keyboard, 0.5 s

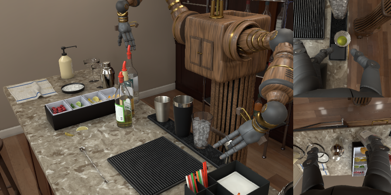R -149 463 1812, 0 100 0, 53 0 -85, 126, tips 0 -75 145, 23 74 147, 0 74 147, -23 74 147. L 320 644 975, -29 82 50, 87 0 50, 44, tips 0 32 145, 23 -100 132, 0 -30 147, -23 -100 132. Camera 762, -2 41 91, 100 4 0

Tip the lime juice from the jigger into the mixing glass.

L> a7 f18 w10 x5 thumb 0 -1 0 middle 0 1 0
